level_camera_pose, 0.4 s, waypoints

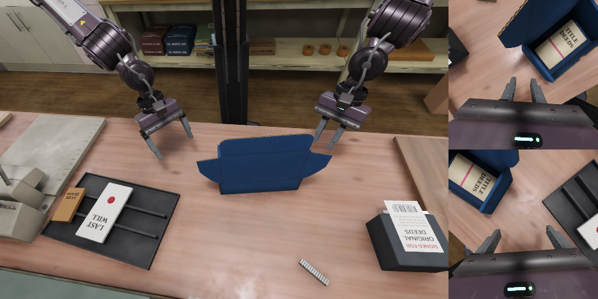R -178 476 384, 22 94 -26, -76 0 -65, 98. L 238 464 362, -23 94 -25, -74 0 67, 30. Base. Camera 1390, -5 80 60, 100 7 0
R456619346522594474424500435098 L559616341477594475426500567030 B500500500

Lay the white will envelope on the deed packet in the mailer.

R432622331509594467404500474104 L559616340
